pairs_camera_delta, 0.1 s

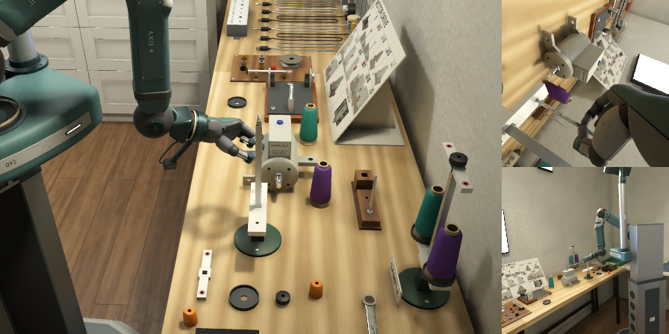R 25 -24 1132, 83 55 -7, 40 -49 78, 0, tips 18 36 107, 19 52 108, 6 44 67. Base. Camera 848, 0 -80 -60

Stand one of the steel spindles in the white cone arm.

position x=+0 y=+3 z=+3 thumb thumb_x=+0 thumb_y=+3 thumb_z=-1 index index_x=+1 index_y=-3 index_z=-2 middle middle_x=+0 middle_y=+0 middle_z=+0 | base forward=+0 left=+0 turn_left=+0.0
